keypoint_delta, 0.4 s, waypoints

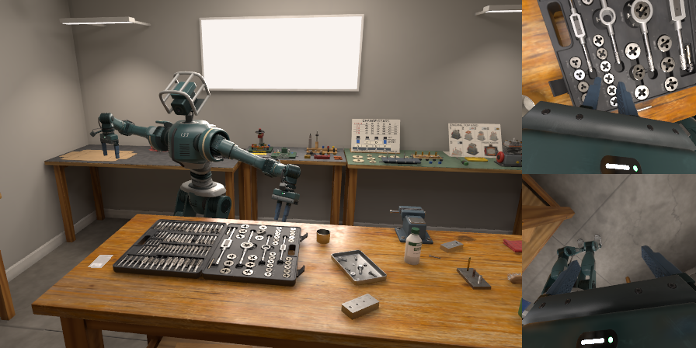R -860 516 2083, 1 100 0, -80 1 60, 110. L 80 660 1502, -25 91 -34, -81 -1 58, 28. Base. Camera 756, 0 29 96, 100 1 0

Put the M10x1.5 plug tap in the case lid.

R500500500 L482497531501506556468506527 B500500500
